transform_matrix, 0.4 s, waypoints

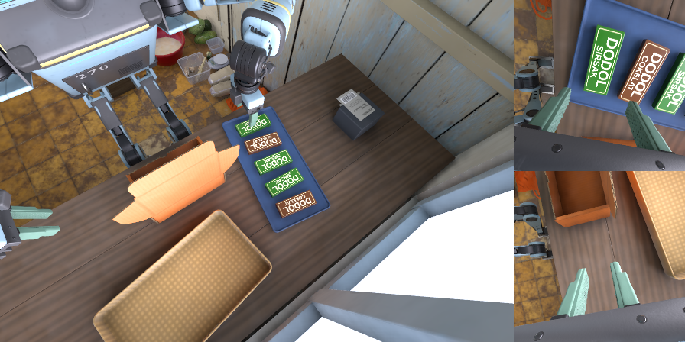R 542 -266 237, -1 37 -93, 100 1 -1, 30. L 461 270 109, 0 0 -100, 99 -11 0, 74. Base. Camera 852 -18 764, -29 28 -91, 58 81 7
right matrix: -0.004 1.000 -0.008 0.542 0.929 0.007 0.371 -0.266 0.371 -0.006 -0.929 0.237; gripper: 0.030
left matrix: 0.115 0.993 -0.004 0.461 0.993 -0.115 0.002 0.270 0.001 -0.004 -1.000 0.109; gripper: 0.074
base: 0.000 0.000 0.000

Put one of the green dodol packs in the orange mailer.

right matrix: -0.004 1.000 -0.006 0.543 0.929 0.006 0.370 -0.266 0.370 -0.004 -0.929 0.237
left matrix: 0.124 0.992 -0.003 0.463 0.992 -0.123 0.002 0.306 0.002 -0.003 -1.000 0.039
